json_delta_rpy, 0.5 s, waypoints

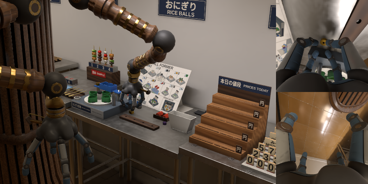R 300 -445 241, 0 0 -100, 77 64 0, 195, tips 0 -110 179, 109 0 179, 0 109 179, -109 0 179. L 214 615 55, -13 23 -96, 47 -84 -27, 41, tips 0 30 179, 30 0 179, 0 -30 179, -30 0 179. Base. Camera 876 -1433 883, -27 90 -33, 96 29 1

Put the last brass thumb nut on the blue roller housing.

{"right": {"position": {"x": -0.2, "y": 0.6, "z": 0.1}, "thumb": {"thumb_x": 0.0, "thumb_y": 0.1, "thumb_z": 0.0}, "middle": {"middle_x": 0.0, "middle_y": -0.1, "middle_z": 0.0}, "ring": {"ring_x": 0.1, "ring_y": 0.0, "ring_z": 0.0}}, "left": {"position": {"x": 0.0, "y": 0.0, "z": -2.0}, "rotation": {"roll": 0.0, "pitch": -0.1, "yaw": -0.1}, "grip": 0.12, "thumb": {"thumb_x": 0.0, "thumb_y": -17.0, "thumb_z": -5.0}, "index": {"index_x": 2.0, "index_y": 0.0, "index_z": 0.0}, "middle": {"middle_x": 0.0, "middle_y": 3.0, "middle_z": 0.0}, "ring": {"ring_x": -2.0, "ring_y": 0.0, "ring_z": 0.0}}, "base": {"forward": -0.1, "left": 0.4, "turn_left": 0.0}}
